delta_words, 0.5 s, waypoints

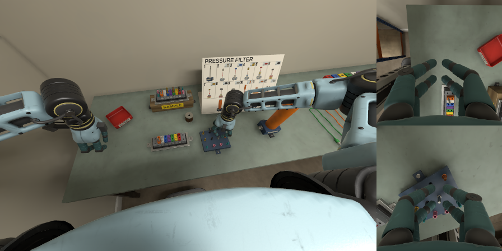R 165 563 308, 0 100 -1, 94 0 -33, 13, tips 19 -15 131, 19 14 131, -19 14 131, -19 -14 131. L -320 415 182, -24 97 -4, -16 0 99, 9, tips 19 12 131, 19 -12 131, -19 -13 131, -19 12 131. Base. Head -11 58. Camera 617, 0 85 52, 100 0 0

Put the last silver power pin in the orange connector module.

R left 1 down 19 near 1 close 2t500503500i500498500m500498500r500502500 L right 0 tipaway 0 close 1t500499499i500500500m500500501r500500500 B500500500
